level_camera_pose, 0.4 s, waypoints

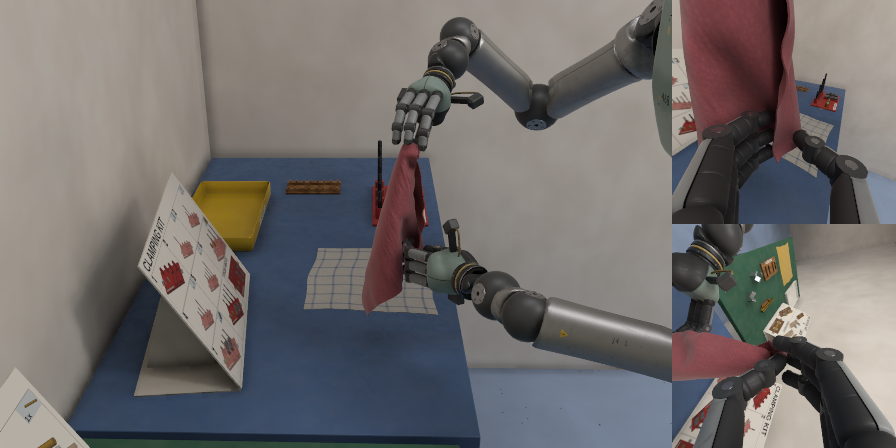R 119 431 1219, -37 38 -85, -15 -93 -35, 0, tips 0 -7 143, 23 -2 144, 0 9 148, -23 3 144. L 144 647 1220, -41 15 90, 91 1 41, 18, tips 0 19 144, 23 -17 146, 0 -16 146, -23 -17 146. Base. Camera 1699, -1 43 90, 100 2 0
R530608555463538415485407465000t500500500i500500500m500500500r500500500 L536662555459515590591501541018t500500500i500500500m500500500r500500500 B500500500

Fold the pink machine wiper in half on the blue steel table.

R530608555463538415485408465000t500507497m500489496 L536662555459515590591501541006t500494500i500506500m500506500r500506500
